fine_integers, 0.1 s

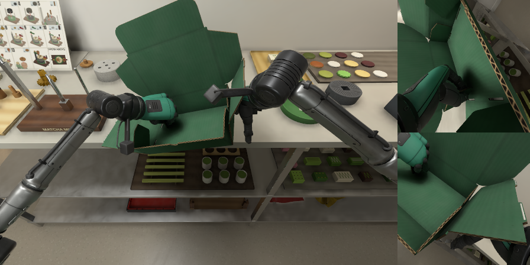R 486 -117 949, 0 -9 -100, 99 12 -1, 93, tips 15 -8 124, 17 98 126, 6 102 125, -10 40 67, -21 39 60. L 561 96 881, 50 0 -87, -24 96 -14, 0, tips 8 -31 125, 20 -45 124, 6 -44 121, -10 -43 56, -22 -41 51. Base. Head 0 41. Camera 130 -2 1305, 67 0 -74, 0 -100 0
48560,-11719,94927,20437,23011,-1069,9276,1534,-789,12405,1736,9815,12618,567,10159,12517,-981,4014,6652,-2095,3911,5958,56089,9607,88057,-3625,25955,-975,0,802,-3121,12469,1988,-4535,12375,552,-4351,12093,-997,-4344,5567,-2180,-4148,5127,0,0,0,-8,7226

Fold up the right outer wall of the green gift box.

48595,-10655,94341,20017,23618,-1724,9317,1517,-799,12400,3179,10291,12360,663,10191,12513,-990,4021,6590,-2142,3913,5988,55701,9152,86216,-3472,26263,-960,0,1853,-6708,10969,1937,-3410,11826,503,-3726,11750,-1010,-4374,5542,-2113,-4061,5211,-6,-12,-6,-4,7223
